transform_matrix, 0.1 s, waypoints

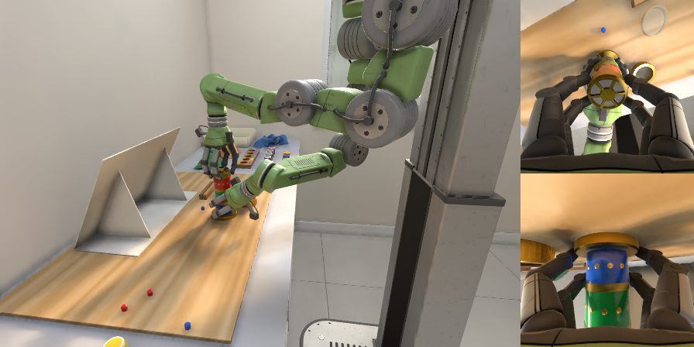R 504 -84 836, 69 -39 -61, 50 87 0, 79, tips 18 -48 146, 18 47 147, -18 25 145, -18 -24 145. L 496 -79 961, -1 0 -100, -39 -92 0, 47, tips 20 31 146, 18 -31 146, -18 -29 146, -18 30 146. Base. Camera 232 729 1260, 16 -93 -34, -99 -16 -2
right matrix: -0.529 0.499 0.687 0.504 0.308 0.867 -0.393 -0.084 -0.791 0.004 -0.612 0.836; gripper: 0.079; thumb: 0.018 -0.048 0.146; index: 0.018 0.047 0.147; middle: -0.018 0.025 0.145; ring: -0.018 -0.024 0.145
left matrix: 0.919 -0.393 -0.005 0.496 -0.393 -0.919 -0.001 -0.079 -0.004 0.003 -1.000 0.961; gripper: 0.047; thumb: 0.020 0.031 0.146; index: 0.018 -0.031 0.146; middle: -0.018 -0.029 0.146; ring: -0.018 0.030 0.146
base: 0.000 0.000 0.000

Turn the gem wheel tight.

right matrix: -0.535 0.493 0.686 0.504 0.300 0.870 -0.392 -0.084 -0.790 -0.004 -0.614 0.834; gripper: 0.064; thumb: 0.018 -0.035 0.146; index: 0.018 0.026 0.145; middle: -0.018 0.023 0.144; ring: -0.018 -0.022 0.144
left matrix: 0.919 -0.394 -0.003 0.498 -0.394 -0.919 -0.003 -0.079 -0.002 0.004 -1.000 0.961; gripper: 0.051; thumb: 0.020 0.034 0.146; index: 0.018 -0.033 0.146
